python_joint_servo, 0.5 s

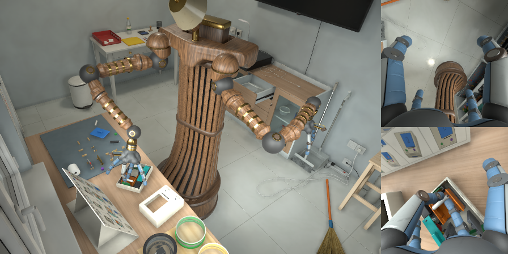R joints 24 95 -129 117 38 -53 -80, 640 -21 48, 46 14 -87, -83 -28 -48, 7, tips 0 -14 179, 121 0 174, 0 13 179, -122 0 175. L joints 62 76 86 116 -79 -99 53, -153 714 211, 0 0 -100, 66 75 0, 195, tips 0 110 179, 110 0 179, 0 -110 179, -110 0 179. Torso joints 343. Base. Camera 1322 837 1279, -66 -42 -62, -58 82 6
right.servo_j([0.410, 1.656, -2.255, 2.037, 0.669, -0.929, -1.392])
right.gripper.move(0.007)
right.move_thumb(0.000, -0.014, 0.179)
right.move_index(0.121, 0.000, 0.174)
right.move_middle(0.000, 0.013, 0.179)
right.move_ring(-0.122, 0.000, 0.175)
left.servo_j([1.080, 1.330, 1.507, 2.016, -1.381, -1.733, 0.918])
left.gripper.move(0.195)
left.move_thumb(0.000, 0.110, 0.179)
left.move_index(0.110, 0.000, 0.179)
left.move_middle(0.000, -0.110, 0.179)
left.move_ring(-0.110, 0.000, 0.179)
torso.move(0.343)
base.move(0.000, 0.000, 0.000)

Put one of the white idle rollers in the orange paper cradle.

right.servo_j([0.437, 1.635, -2.258, 2.024, 0.647, -0.883, -1.394])
right.gripper.move(0.000)
right.move_thumb(0.000, -0.008, 0.176)
right.move_middle(0.000, 0.006, 0.176)
right.move_ring(-0.123, 0.000, 0.174)
left.servo_j([1.080, 1.330, 1.507, 2.015, -1.381, -1.733, 0.919])
